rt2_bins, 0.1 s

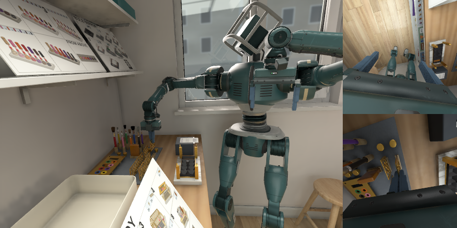R 324 -495 116, 0 0 -100, -36 93 0, 1. L 401 112 379, 0 0 -100, 0 -100 0, 110. Base. Camera 1068 155 517, -80 -54 -24, -55 84 -6

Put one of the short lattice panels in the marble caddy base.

0 132 138 137 128 128 115 255 128 128 128 128 128 128 0 128 128 128
